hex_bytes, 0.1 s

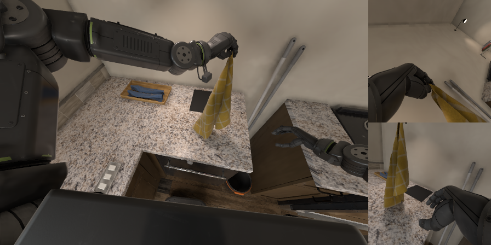R 383 451 240, -52 83 22, 1 -25 97, 35, tips 13 16 105, 18 63 105, 3 64 106, -10 64 102, -23 65 91. L 162 207 426, 66 62 42, -54 78 -30, 0, tips 11 -49 97, 18 -43 104, 2 -44 104, -10 -41 102, -23 -43 92. Base. Head 6 54. Camera 1603, 0 81 58, 100 0 0

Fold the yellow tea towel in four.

80080080080080080090A800800800800800800800800800800800800800800800800800800800800800FFF800800800800800800800800800800800800800800800800800800800800
